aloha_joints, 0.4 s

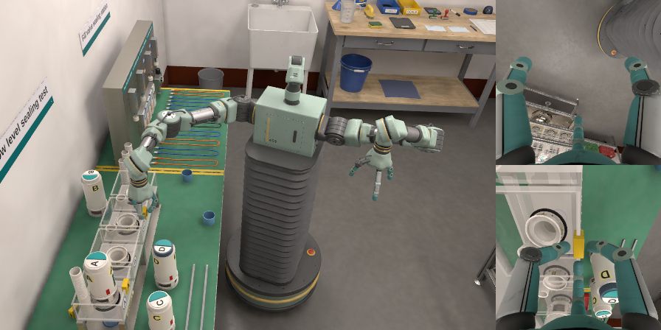R joints 100 38 -101 51 135 -112 -32, 623 -389 222, -1 -1 -100, 16 99 -1, 31, tips 0 -23 146, 20 11 147, -21 12 146. L joints 153 75 -117 118 -119 148 -119, 303 400 389, 0 0 -100, -26 -97 0, 142, tips 0 82 147, 71 -41 147, -71 -41 147. Torso joints 357. Base. Camera 1635 355 1447, -74 -24 -63, -35 94 5
[2.679, 1.304, -2.037, 2.064, -2.082, 2.585, -2.082, 1.00, 0.000, 0.082, 0.147, 0.071, -0.041, 0.147, -0.071, -0.041, 0.147, 1.744, 0.659, -1.756, 0.882, 2.358, -1.957, -0.553, 0.22, 0.000, -0.023, 0.146, 0.020, 0.011, 0.147, -0.021, 0.012, 0.146, 0.357, 0.000, 0.000, 0.000]

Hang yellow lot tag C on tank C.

[2.681, 1.305, -2.037, 2.065, -2.083, 2.587, -2.083, 1.00, 0.000, 0.082, 0.147, 0.071, -0.041, 0.147, -0.071, -0.041, 0.147, 1.786, 0.646, -1.756, 0.856, 2.403, -2.023, -0.531, 0.23, 0.000, -0.023, 0.146, 0.019, 0.012, 0.147, -0.022, 0.013, 0.147, 0.357, 0.000, 0.000, 0.000]
